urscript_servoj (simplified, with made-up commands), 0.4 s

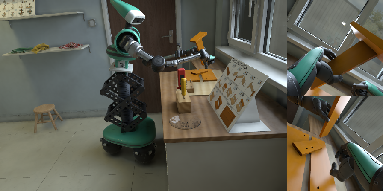R joints 60 32 -33 64 94 -58 -57, 686 -169 849, 23 35 -91, 50 76 42, 7, tips 18 31 107, 18 63 108, 6 43 74, -10 40 66, -21 39 59. L joints 38 15 -34 91 145 13 -53, 676 -8 949, 55 -83 -11, -79 -47 -40, 54, tips 14 -10 124, 24 -79 126, 6 -80 126, -10 -43 56, -22 -42 51. Torso joints 188. Base. Camera 184 -1836 1291, -2 93 -36, 100 -1 -9
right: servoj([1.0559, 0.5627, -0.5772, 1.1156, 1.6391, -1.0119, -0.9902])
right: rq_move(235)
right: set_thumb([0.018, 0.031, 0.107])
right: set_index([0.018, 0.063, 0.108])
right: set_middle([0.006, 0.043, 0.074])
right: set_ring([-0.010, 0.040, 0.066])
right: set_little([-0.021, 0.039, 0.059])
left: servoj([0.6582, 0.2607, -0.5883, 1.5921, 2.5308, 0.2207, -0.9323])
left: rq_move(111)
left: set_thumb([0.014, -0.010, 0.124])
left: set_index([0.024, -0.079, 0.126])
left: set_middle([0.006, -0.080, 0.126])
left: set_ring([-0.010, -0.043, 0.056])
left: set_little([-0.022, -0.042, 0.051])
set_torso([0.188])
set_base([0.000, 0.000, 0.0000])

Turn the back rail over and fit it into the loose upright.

right: servoj([1.0545, 0.5620, -0.5772, 1.1139, 1.6396, -1.0112, -0.9919])
right: rq_move(236)
right: set_middle([0.007, 0.043, 0.074])
right: set_ring([-0.010, 0.040, 0.065])
left: servoj([0.6723, 0.2859, -0.6949, 1.7017, 2.7268, 0.4601, -0.7745])
left: rq_move(151)
left: set_thumb([0.020, -0.042, 0.118])
left: set_index([0.023, -0.064, 0.123])
left: set_middle([0.006, -0.065, 0.122])
left: set_ring([-0.011, -0.042, 0.056])
set_base([0.000, 0.000, 0.0005])
